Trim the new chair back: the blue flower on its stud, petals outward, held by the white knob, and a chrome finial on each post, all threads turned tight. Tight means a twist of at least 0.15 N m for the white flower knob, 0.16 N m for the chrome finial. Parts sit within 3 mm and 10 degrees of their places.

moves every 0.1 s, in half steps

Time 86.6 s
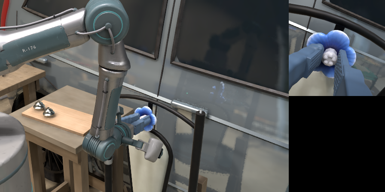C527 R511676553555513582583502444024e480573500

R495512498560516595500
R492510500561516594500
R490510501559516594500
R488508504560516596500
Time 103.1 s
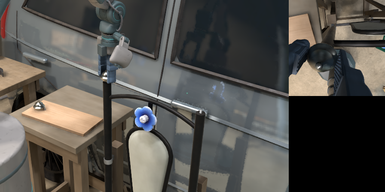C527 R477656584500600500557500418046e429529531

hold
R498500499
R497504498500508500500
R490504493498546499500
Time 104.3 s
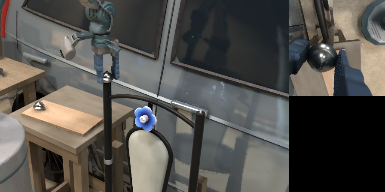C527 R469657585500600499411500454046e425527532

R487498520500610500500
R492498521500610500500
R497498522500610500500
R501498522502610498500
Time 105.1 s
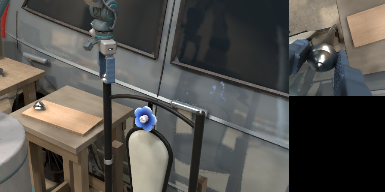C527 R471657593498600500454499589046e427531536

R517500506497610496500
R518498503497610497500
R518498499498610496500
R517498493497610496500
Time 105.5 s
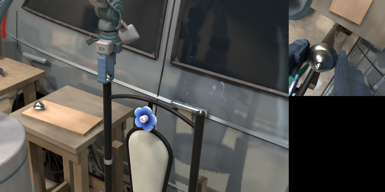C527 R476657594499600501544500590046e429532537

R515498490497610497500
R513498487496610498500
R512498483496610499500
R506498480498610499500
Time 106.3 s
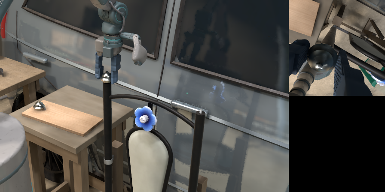C527 R479657587500600501591501458046e431531533

R496498495497522499500
hold
hold
R497498499500500500512
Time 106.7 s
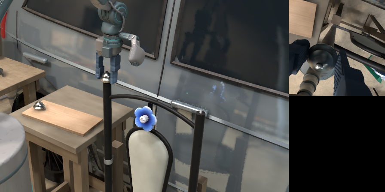C527 R479657586500600500586500449046e431531533

hold
hold
R496498500
R497498499500496500500
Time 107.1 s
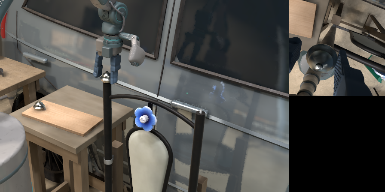C527 R479657586500600500586500449058e431531533

R500498500500478500500
R504498502500452500500
R505498511500420500500
R503498520503394501500
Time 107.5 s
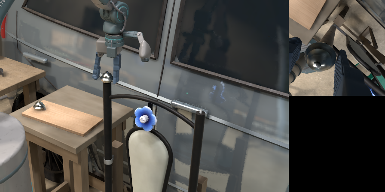C527 R480657588500600499600500493058e431532534

R495498525502384502500
R489496524502382500500
R484496521502382501500
R480498516502384501500
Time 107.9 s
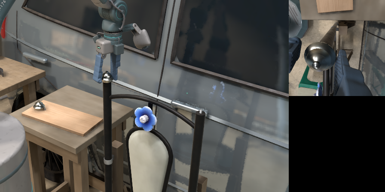C527 R479657593499600499576501565058e431533537

R477498514502384501500
R473496510501382502500
R470496502503382501500
R471496495502382502500
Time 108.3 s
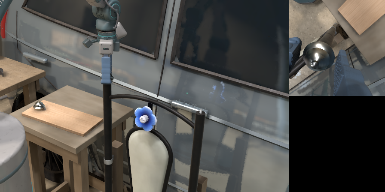C527 R473658596500600499497501600058e428532538

R472496489502384502500
R475498485501384502500
R479498480501382503500
R481496476500382503500
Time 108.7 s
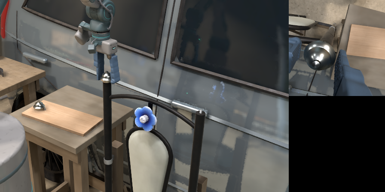C527 R468657592500600500414500551058e425530536

R487496473501382502500
R494498472501382502500
R500498471500384502500
R506498472500384500500
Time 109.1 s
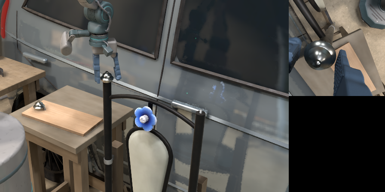C527 R467658587499600500406499465058e425527533

R510496474500382500500
R515496478500382500500
R519498482499382502500
R521498488501388502500
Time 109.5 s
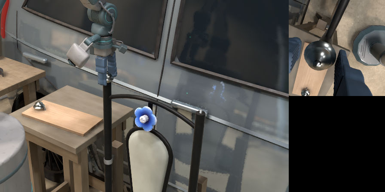C527 R471658582499600500468499405058e426527531

R516496497500418500500
R509496504500454500460
R500498504500480500460
R498498500500496498460
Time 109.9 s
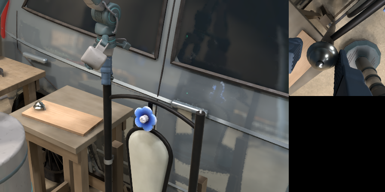C527 R473657583499600500500500400048e428528531

R498498500500500498460
R498498500500500500490
R498498500500502500490
R498498500500502500490
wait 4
R490498502500550500500
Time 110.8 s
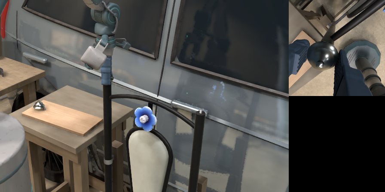C527 R473657583500600500500499400046e428528531

R480498504500598498500
R477498510500614498500
R479498512500616500500
R482498517500616500500
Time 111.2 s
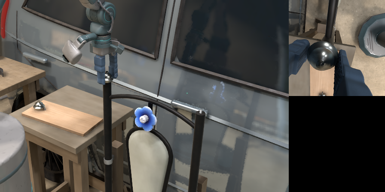C527 R470657584500600499437500423046e425527532

R486498517500616500500
R490498520500614500500
R496498520501614498500
R500498520500614498500
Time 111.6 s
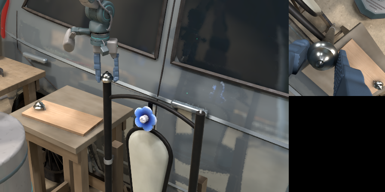C527 R468657589499600499401500510046e425529535

R504498520500614498500
R510498516501614497500
R513498513500616496500
R515498510499616496500
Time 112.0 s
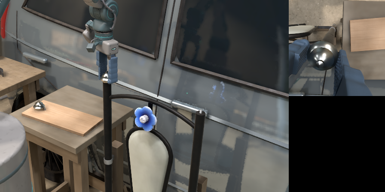C527 R471657594498600500444499583046e427531537

R517498507498614496500
R517498500498614495500
R519498497497616495500
R516498493498616498500
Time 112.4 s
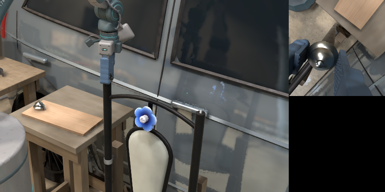C527 R476658594499600500527500596046e429532537

R513498488498614499500
R512498484496614497500
R508498482496616498500
R503498480496616499500
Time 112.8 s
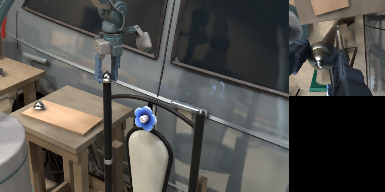C527 R479658591500600500591500541046e431532535

R498498479498616499500
R494498478498616500500
R492498482498608500500
R491498490498566499500
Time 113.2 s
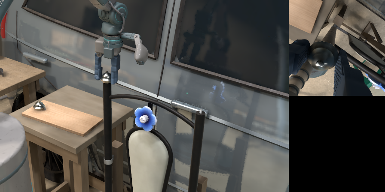C527 R479658586500600501591501459046e431531533

R495498498497524499500
hold
hold
R498498501500500500512
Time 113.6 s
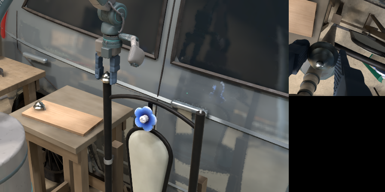C527 R479658585499600500586500449046e431531533

hold
hold
hold
R496498500500494500500
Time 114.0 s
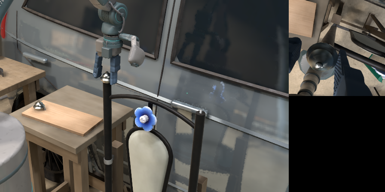C527 R479658586499600499586500449058e431531533

R501498502502476499500
R506498506502452499500
R507496514500422500500
R502496523500396500500
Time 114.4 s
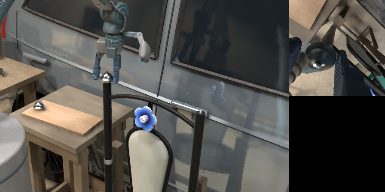C527 R480658588500600499600500492058e431532534

R497498525502384502500
R489498524502382502500
R484496521502382501500
R479496518502382501500
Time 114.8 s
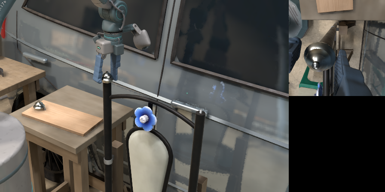C527 R479658593500600499576501565058e431534537

R475496513502382501500
R474498509503382500500
R472498501503384501500
R471496495502384502500
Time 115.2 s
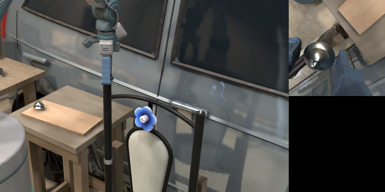C527 R473658595500600499486501599058e428533538

R472496491502382502500
R473498485500382502500
R477498479501382503500
R481496476500382503500
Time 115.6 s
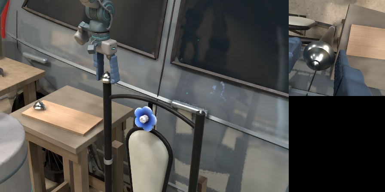C527 R468658593500600500420500560058e425530536

R489496473501384502500
R494496472501384502500
R500496471500382502500
R504498472500382502500
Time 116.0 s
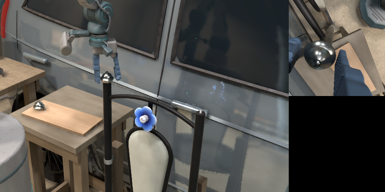C527 R467658586499600500406500465058e425527533

R510498474500382500500
R517498479500382500500
R521496484500384500500
R521498488500390500500
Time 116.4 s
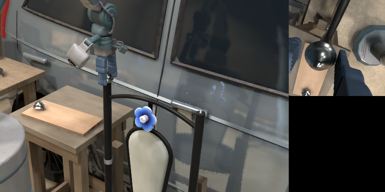C527 R471658583500600500458500409058e426527531

R514498498500418500500
R507498504500452500460
R502496502500480500460
R500496500500496500460
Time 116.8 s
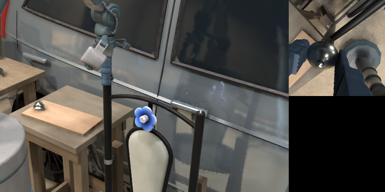C527 R473658583499600500500500400046e428528531

R500498500500500498460
R500498500500502498490
R500498500500502500490
R500498500500502500490
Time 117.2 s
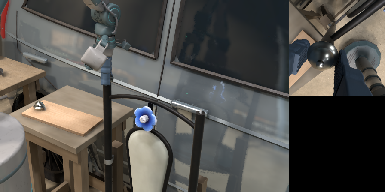C527 R473658583499600500500500400046e428528531

hold
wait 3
R490498502500550498500
R480498504498598498500
R479498509498616498500
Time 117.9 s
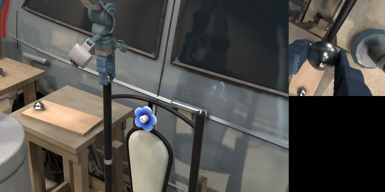C527 R471658583500600499465499406046e427528532

R481498512500616500500
R484498516500616500500
R488498519500616500500
R492498521501616498500
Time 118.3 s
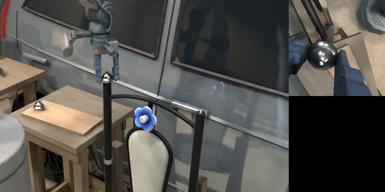C527 R468658588499600499403499477046e425528534

R495498520501616498500
R500498520500616498500
R504498518500616496500
R510498516501614496500
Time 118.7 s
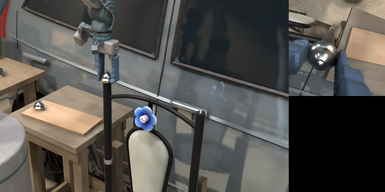C527 R469658592498600499414499552046e426530536

R513498513500614496500
R514498509499616496500
R516498506498616496500
R517498500497614497500
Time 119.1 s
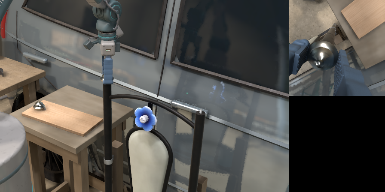C527 R474658594499600501495499600046e428532537

R517498496496614497500
R516498493496616498500
R513498488496616499500
R510498485497616499500
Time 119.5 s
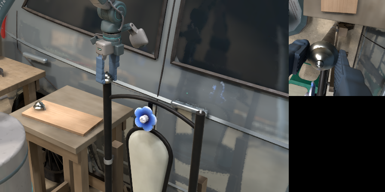C527 R478658592499600501573500568046e430533536

R507498483496614498500
R501498481496614499500
R498498479498616499500
R494498480498616500500
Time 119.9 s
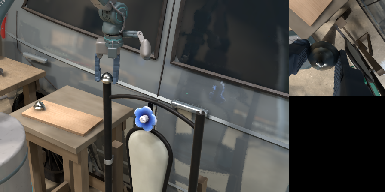C527 R479658588500600500599500488046e431532534

R492498482498608500500
R491498490498568499500
hold
hold
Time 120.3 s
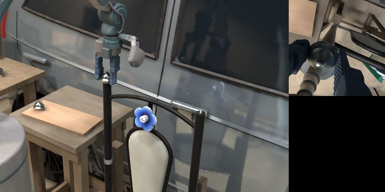C527 R479658585499600500586501449046e431531533

R498498504499500498500
hold
hold
R499498503499500498512
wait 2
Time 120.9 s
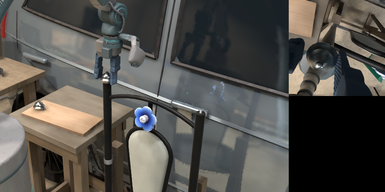C527 R479658586499600499586500449054e431531533

R495496499
R495496499502496499500
R500496500502476499500
R506496506501452502500
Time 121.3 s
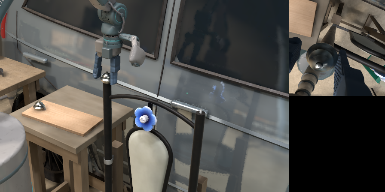C527 R479658586500600500589500455058e431531533

R507498514501422502500
R503498520503398501500
R494498523502386500500
R489496524502384500500
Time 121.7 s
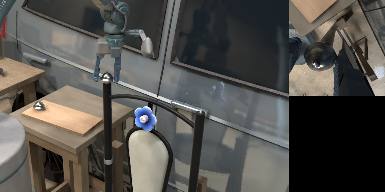C527 R480658590499600500599501513058e432533536

R484496523502384500500
R481498520502384501500
R476498514502384501500
R473496508501384502500
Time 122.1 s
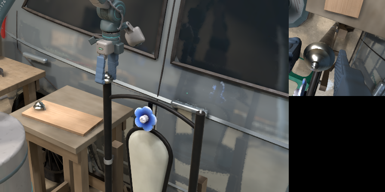C527 R477658595500600499552501585058e430534538

R472496502503386501500
R471498498502386502500
R472496490502384502500
R474496486502384502500
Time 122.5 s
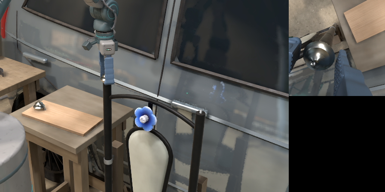C527 R471658595500600500458500591058e427531538

R478496481501386503500
R481498478500386503500
R486498475501384502500
R491498471500384500500
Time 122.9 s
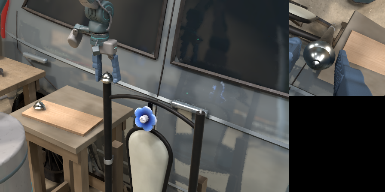C527 R467658591500600500403500526058e425529535

R498496469500384500500
R505496472500384502500
R510498475500386502500
R513498479499392502500
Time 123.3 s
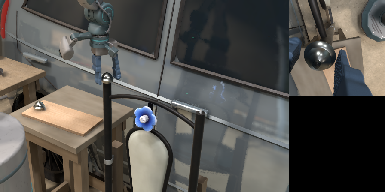C527 R468658585500600500413500451058e425527532

R511498488500420500500
R509496497500452500460
R506496501500480500460
R500498500500496500460
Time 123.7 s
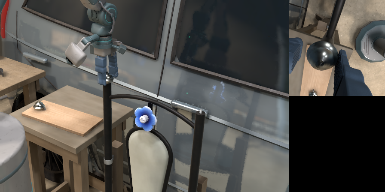C527 R470658584499600500449499414056e426527532

R499498498500500500460
R499498498500500500490
R497498499500500500490
R497498499500500500490
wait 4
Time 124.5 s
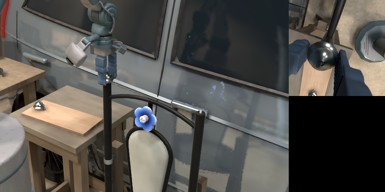C527 R471658584499600500450499414046e426528532

R491498505499548498500
R484498512499596498500
R485498517499612498500
R488498518501612498500
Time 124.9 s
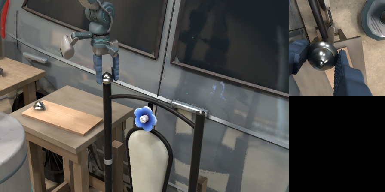C527 R468658587500600499407499464046e425528533

R492498521501612498500
R497498520500612498500
R501498520502612498500
R506498519501612496500
